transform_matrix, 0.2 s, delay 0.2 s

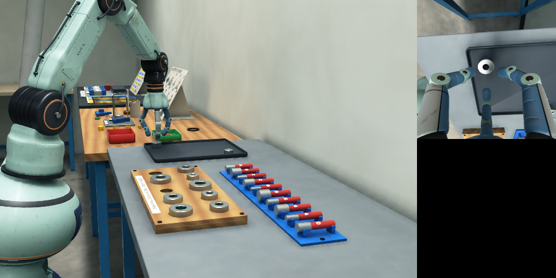R 336 337 49, 0 -1 -100, 83 -55 1, 46, tips 0 -31 146, 27 15 146, -27 16 146. Base. Camera 53 -1337 380, 27 94 -20, 96 -27 0
matrix: 0.552 0.834 0.005 0.336 0.834 -0.552 -0.013 0.337 -0.008 0.011 -1.000 0.049; gripper: 0.046; thumb: 0.000 -0.031 0.146; index: 0.027 0.015 0.146; middle: -0.027 0.016 0.146
base: 0.000 0.000 0.000

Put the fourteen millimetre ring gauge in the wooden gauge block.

matrix: 0.568 0.823 0.006 0.335 0.823 -0.568 -0.006 0.348 -0.002 0.009 -1.000 0.049
